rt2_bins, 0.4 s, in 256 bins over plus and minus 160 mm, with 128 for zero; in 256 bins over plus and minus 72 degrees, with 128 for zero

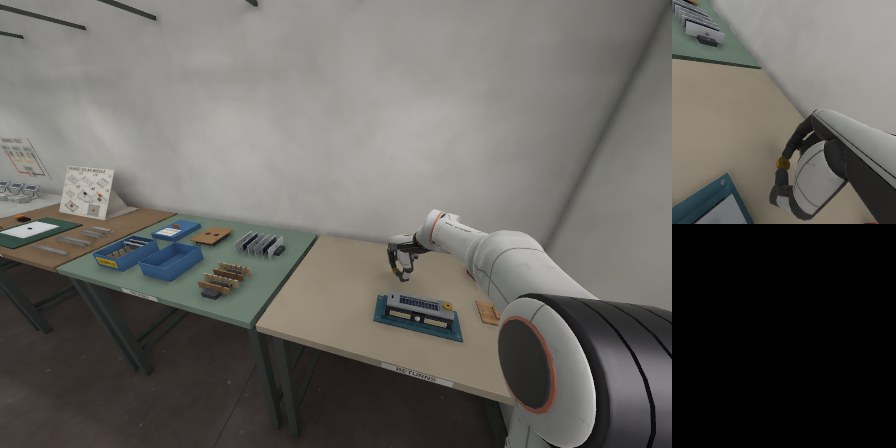R 691 56 65, 5 1 -100, 95 32 5, 8, tips 25 45 154, 26 86 157, 9 63 89, -14 60 80, -31 59 72. Base. Camera 33 171 576, 88 14 -45, 15 -99 0

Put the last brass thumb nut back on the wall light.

0 62 139 141 128 128 131 255 128 128 128 128 128 128 128 128 128 128 128 128 128 128 128 128 128 128
